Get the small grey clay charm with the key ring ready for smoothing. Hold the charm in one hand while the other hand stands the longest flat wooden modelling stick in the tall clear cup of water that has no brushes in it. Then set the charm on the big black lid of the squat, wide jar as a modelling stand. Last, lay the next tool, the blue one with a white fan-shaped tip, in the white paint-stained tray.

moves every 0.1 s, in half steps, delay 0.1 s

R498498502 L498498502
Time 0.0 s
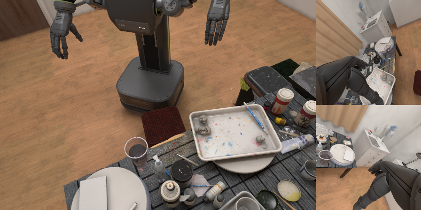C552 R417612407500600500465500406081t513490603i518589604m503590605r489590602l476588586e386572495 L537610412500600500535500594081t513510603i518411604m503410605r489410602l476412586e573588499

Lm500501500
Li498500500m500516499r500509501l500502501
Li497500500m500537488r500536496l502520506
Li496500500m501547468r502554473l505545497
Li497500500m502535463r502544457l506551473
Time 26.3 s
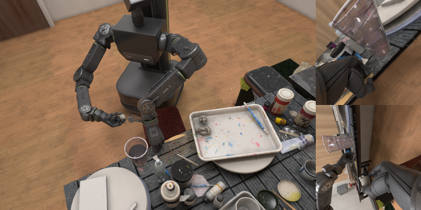C552 R438714404588453509543569442011t513527604i512563606m505537554r491536547l481535543e369722487 L479719364500600499469501595001t514471591i515452591m505463563r492466555l482467550e527653435

Lt500498498i500501500m500500499r500500499l501500499
Lt501496497i501502499m500500497r500500497l501500498
hold
Li500503500m500500497l500500498
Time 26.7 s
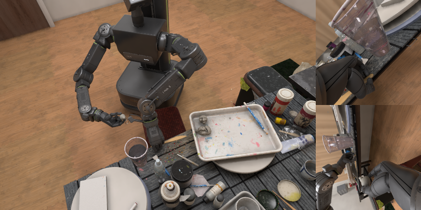C552 R438714404588453509543569442011t513527604i512563606m505537554r491536547l481535543e369722487 L479719364500600500469500595000t515471590i516452590m505463560r492466553l482467549e527653435

Lm500500497r500500498l500500498
Lr500500498
Lm500500497r500500498l500500498
hold
L500502502m500500497r500499498l500499498
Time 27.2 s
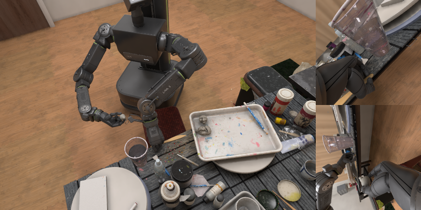C552 R438714404588453509543569442011t513527604i512563606m505537554r491536547l481535543e369722487 L479719364500600499469500595000t515471590i516452590m505463556r492466551l482467546e527653435

L500488502
L498468502500500502500
L496442501496500515500
L494420499490500532500t500496499i501504498m500499500r500499499l500500499
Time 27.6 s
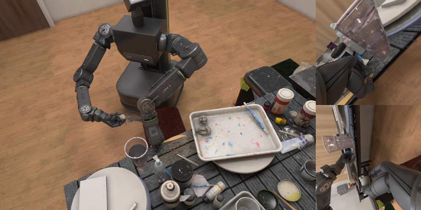C552 R438714404588453509543569442011t513527604i512563606m505537554r491536547l481535543e369722487 L478715364498600499469500595000t515470590i515452591m505463554r492465549l482466545e528652436

L490408497484500549500
L489404495480500559500
L487402496478500565500
L491404495479500567500e576524526
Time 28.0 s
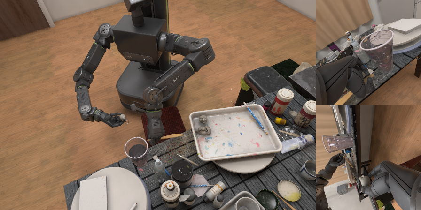C552 R438714404588453509543569442011t513527604i512563606m505537554r491536547l481535543e369722487 L475699363467594489468500595000t515470590i516452591m505462554r492465548l482466544e539650441

L496408497477500570500
L502416498477500570500
Rt499508498i502491498m500500499 L508420499477500570500e564532530
L510422501477502570500e557526531
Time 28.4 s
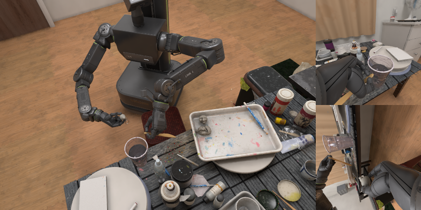C552 R438714404588453509543569442011t512527605i512563605m505537553r491536547l481535543e369721487 L474684361433571477468500595000t515470590i516452591m505462554r492465548l482466544e552656445

L510418499479502569500
L503408494478502565500
Rt502509498 L487390478483500551500
L471376464488500534500
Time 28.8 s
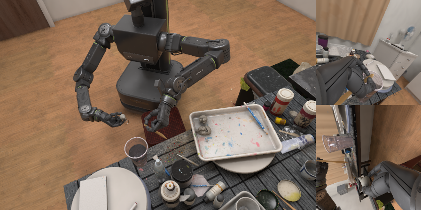C552 R438714404588453509543569442011t511526605i513562605m505537553r491536547l481535543e369721487 L474668359412538471469500595000t515470590i516452591m505462554r492465548l482466544e557659449

L453370448492500519500
L441376437496500513500
L422404430497500508500
L408438430497498506500
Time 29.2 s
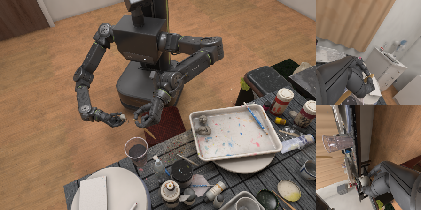C552 R438714404588453509543569442011t512526605i513563605m505537553r491536547l481535543e369721488 L465647349409528471469500595000t515470590i516452591m505462554r492465548l482466544e543650443

L408474446499498504500
Rt502509497i500492499 L423496464
L451506482
L475504493
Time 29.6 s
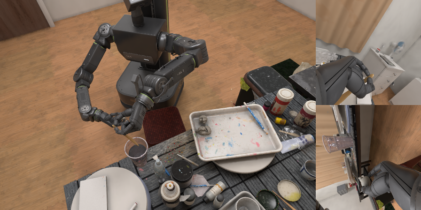C552 R438714404588453509543569442011t512527604i513563605m505537553r491536547l481535543e369721487 L452644341408526470469500595000t515470590i516452591m505462554r492465548l482466544e528649437

hold
hold
hold
hold
L498512512498500500500e508506499
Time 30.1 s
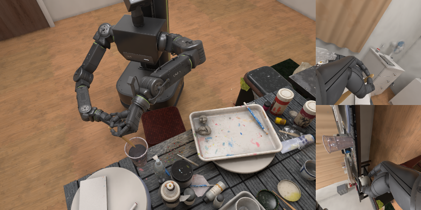C552 R438714404588453509543569442011t512527604i512563605m505537553r491536547l481535543e369721488 L451644341408526470469500595000t515470590i516452591m505462554r492465548l482466544e527649436

L497528521e519504504
L501556520
L504578514500502500500
L507598509
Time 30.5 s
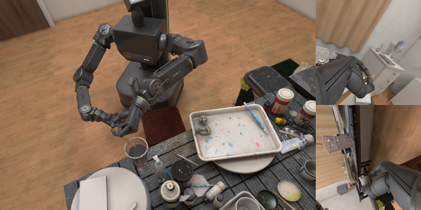C552 R438714404588453509543569442011t512527604i512563605m505537553r491536547l481535543e369721487 L451650343408526469468501595000t515470590i516452591m505462554r492465548l482466544e530650437

L509606507
L509600507
L509592507
L507572505e515544490
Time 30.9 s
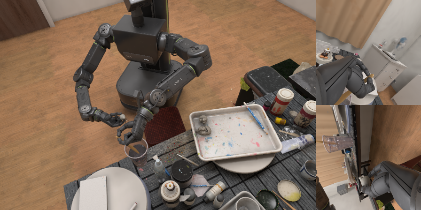C552 R438714404588453509543569442011t512527604i512563605m505537553r491536547l481535543e369721487 L452668344408526470469500595000t515470590i516452591m505462554r492465548l482466544e536660435

L504556503e505522495
L500540502e498506498
L500532502e496502499
L498520502e496500499
